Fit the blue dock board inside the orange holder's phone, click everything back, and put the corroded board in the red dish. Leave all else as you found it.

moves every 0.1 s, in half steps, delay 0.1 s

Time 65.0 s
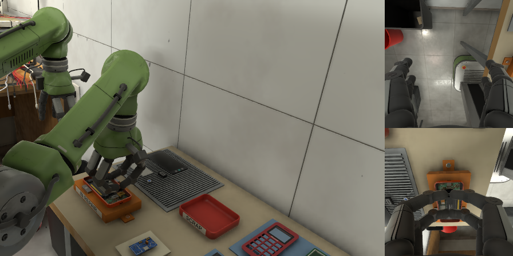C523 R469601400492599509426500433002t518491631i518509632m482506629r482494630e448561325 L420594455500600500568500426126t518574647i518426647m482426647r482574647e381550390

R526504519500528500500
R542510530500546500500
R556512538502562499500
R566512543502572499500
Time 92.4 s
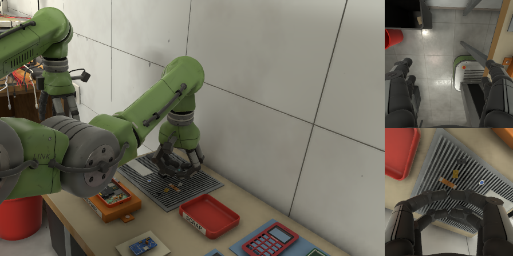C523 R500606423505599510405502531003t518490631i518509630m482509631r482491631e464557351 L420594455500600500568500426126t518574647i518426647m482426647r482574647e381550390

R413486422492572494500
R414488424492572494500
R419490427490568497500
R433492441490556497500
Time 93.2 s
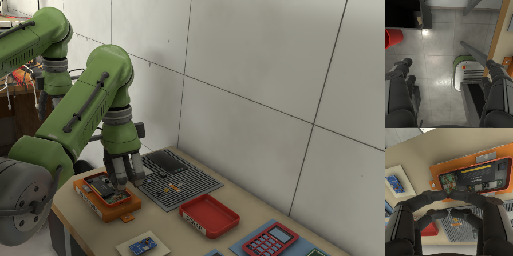C523 R474602400513599494453511588003t518490631i518509630m482510631r482491631e447563332 L420594454500600500568500426126t518574647i518426647m482426647r482574647e381550390

hold
R499520498e499504498
R499540498e499514492
R499536498
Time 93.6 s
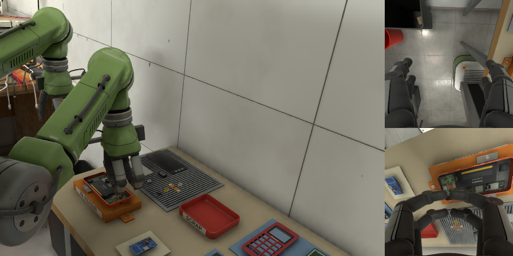C523 R474604400513599494453512587003t518490631i518509630m482510631r482491631e447563332 L420594455500600500568500426126t518574647i518426647m482426647r482574647e381550390

R499518498
R499506498
R501504497
hold
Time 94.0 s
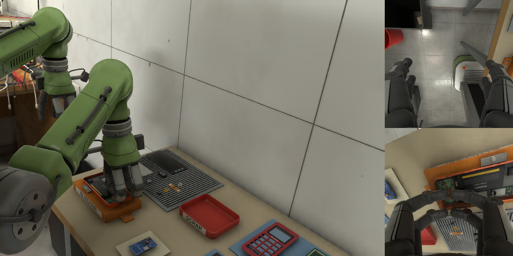C523 R474608400513599494453511587002t518490631i518509630m482510631r482491630e447566331 L420594455500600500568500426126t518574647i518426647m482426647r482574647e381550390

hold
Rt500503500i500498500m500497500r500502500
Rt500505500i500495500m500495500r500505500
hold
Rt500501498i500497498m500497497r500503498
Rt500506495i500491493m500490492r500509493
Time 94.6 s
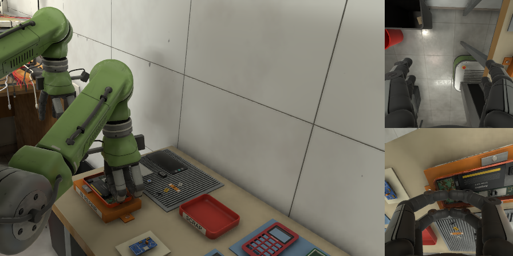C523 R474608400513599494453512587000t518493631i518507631m482507632r482493631e447566331 L420594454500600500568500426126t518574647i518426647m482426647r482574647e381550390

Rt500510492i500485488m500484487r500515488
Rt500511492i500484488m500483488r500516489
Rt500512492i500483488m500483489
Rr500516490
Ri500482488
Rt500513491r500517489
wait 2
R499498498
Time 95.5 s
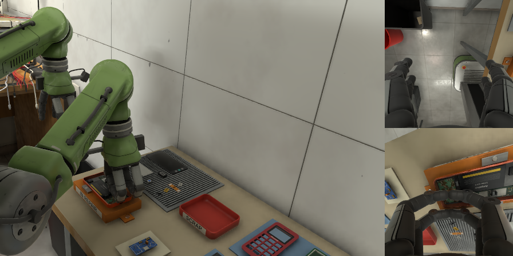C523 R474608400513599494453511587000t518493631i518507631m482505629r482495629e447566331 L420594454500600500568500426126t518574647i518426647m482426647r482574647e381550390

R497496499
R497494499
R497490499
R499488498t500513490i500481486m500482488r500517489
R499492498
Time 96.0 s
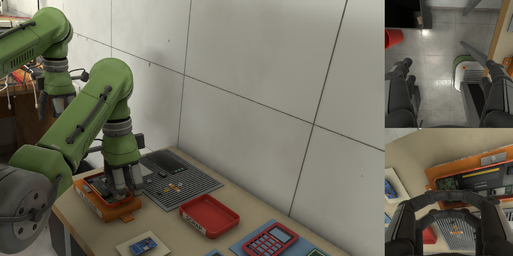C523 R474607400513599494453511587000t518494631i518506631m482505629r482495629e447565331 L420594455500600500568500426126t518574647i518426647m482426647r482574647e381550390

hold
hold
hold
R499496498t500511492i500484489m500484490r500516490
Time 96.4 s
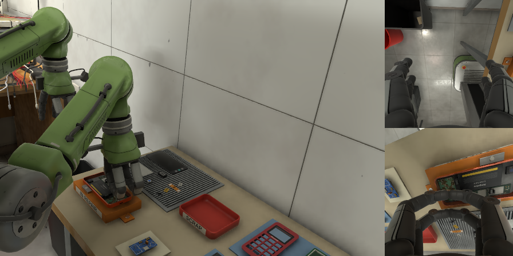C523 R474607400513599494453512587000t518494631i518506631m482505630r482495629e447565331 L420594455500600500568500426126t518574647i518426647m482426647r482574647e381550390

R499492498t500510493i500485490m500486491r500514492
R499486498t500509493i500486491m500487492r500513492
R499480498t500509494i500487492r500512493
R499476498t500508494i500488492m500488493
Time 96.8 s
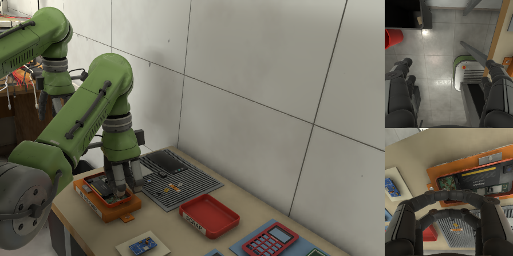C523 R474606400513599494453511587000t518494631i518506631m482505630r482495630e447564332 L420594455500600500568500426126t518574647i518426647m482426647r482574647e381550390

R499480498t500508495r500511494
R499488498i500489493m500489494
hold
hold
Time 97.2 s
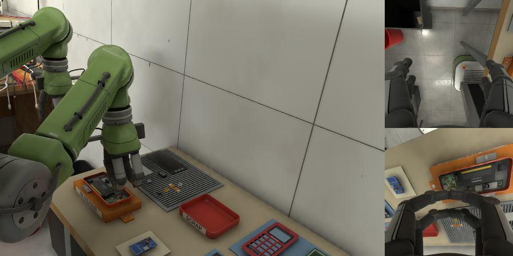C523 R474602400513599494453511587000t518494631i518506631m482505630r482495630e447562332 L420594455500600500568500426126t518574647i518426647m482426647r482574647e381550390

R522500514502496499500r500510494
R545502533504492499500
R570506554504486499500t500507495
R585510568506482498500e539488558
